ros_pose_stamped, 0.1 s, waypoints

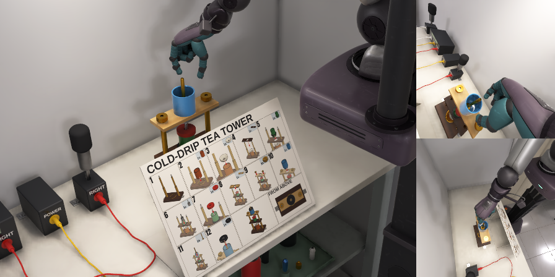R 500 135 363, 0 1 -100, 92 39 0, 25, tips 15 20 125, 15 75 126, 6 43 74, -10 40 66, -22 39 60. Base. Camera -546 1045 1170, 60 -55 -59, -70 -71 -5
pose: {position: {x: 0.5000, y: 0.1353, z: 0.3630}, orientation: {x: -0.554, y: -0.833, z: -0.004, w: 0.005}}
gripper: {position: 0.0246}
thumb: {thumb_x: 0.0153, thumb_y: 0.0196, thumb_z: 0.1248}
index: {index_x: 0.0154, index_y: 0.0750, index_z: 0.1258}
middle: {middle_x: 0.0064, middle_y: 0.0434, middle_z: 0.0742}
ring: {ring_x: -0.0101, ring_y: 0.0402, ring_z: 0.0656}
little: {little_x: -0.0215, little_y: 0.0387, little_z: 0.0595}
base: {forward: 0.0000, left: 0.0000, turn_left: 0.000}

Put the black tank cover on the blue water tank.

pose: {position: {x: 0.4869, y: 0.0361, z: 0.2830}, orientation: {x: -0.693, y: -0.712, z: -0.079, w: 0.077}}
gripper: {position: 0.0524}
thumb: {thumb_x: 0.0153, thumb_y: 0.0012, thumb_z: 0.1245}
index: {index_x: 0.0155, index_y: 0.0927, index_z: 0.1255}
middle: {middle_x: 0.0064, middle_y: 0.0435, middle_z: 0.0742}
ring: {ring_x: -0.0102, ring_y: 0.0402, ring_z: 0.0651}
little: {little_x: -0.0211, little_y: 0.0388, little_z: 0.0591}
base: {forward: -0.0002, left: -0.0001, turn_left: -0.001}
